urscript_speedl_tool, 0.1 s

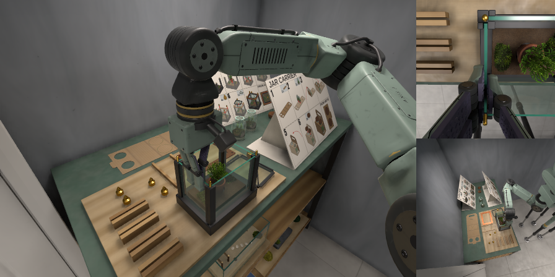R -25 295 315, -1 100 -1, 74 1 67, 2. Base. Camera 444, -1 53 85, 100 1 0

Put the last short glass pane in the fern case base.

speedl(in_tool([0.000, 0.000, 0.000, 0.00, 0.00, 0.00]), a=5)
rq_move(218)
set_base([0.000, 0.000, 0.00])
